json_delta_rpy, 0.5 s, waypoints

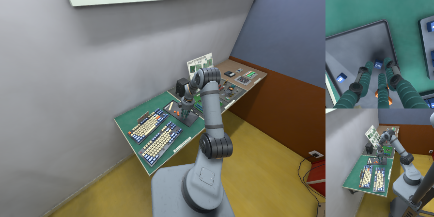R 572 -99 37, 0 0 -100, -91 41 0, 27. Base. Camera 18 159 790, 66 -9 -74, -13 -99 0

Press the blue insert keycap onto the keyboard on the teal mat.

{"arm": {"position": {"x": 3.2, "y": 0.3, "z": -12.0}}, "base": {"forward": -0.1, "left": 0.0, "turn_left": 0.0}}
